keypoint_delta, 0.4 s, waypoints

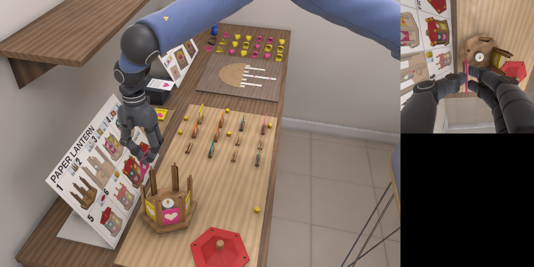R -155 702 742, 5 99 -9, 96 -8 -27, 0, tips 0 -11 176, 15 9 178, -15 10 177. Base. Camera 1742, 1 64 77, 100 -1 0

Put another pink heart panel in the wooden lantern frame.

R497575488505500516504500514t500512495i500491496m500491496 B500500500
